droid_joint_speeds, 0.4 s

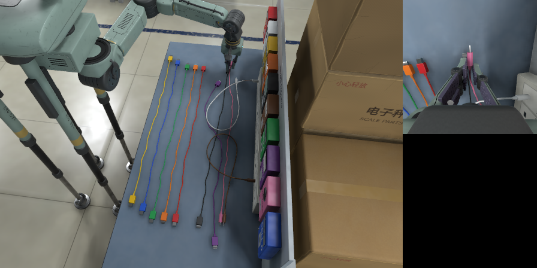R joints -79 103 92 96 -94 -88 -99, 687 308 54, 2 14 -99, 99 -13 1, 11. Torso joints 612. Base. Camera 693 -717 975, -8 56 -82, 99 14 0

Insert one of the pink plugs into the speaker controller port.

[-0.38, 0.07, -0.24, 0.50, -0.08, -0.01, 0.57, 1.00, -0.002, 0.000, 0.000, 0.000]
